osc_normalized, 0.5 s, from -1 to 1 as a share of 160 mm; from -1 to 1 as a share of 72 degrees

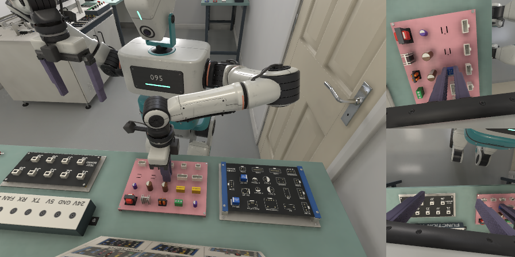R 334 -165 241, 0 0 -100, 0 100 0, 128. L 418 121 31, 0 0 -100, -98 -18 0, 14. Base. Camera 753 302 583, -70 -19 -69, -25 97 -1

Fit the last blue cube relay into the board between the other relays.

[0.000, 0.000, 0.000, 0.000, 0.000, 0.000, -1.00, -0.005, 0.318, 0.257, 0.000, 0.000, 0.000, 0.87, 0.000, 0.000, 0.000]
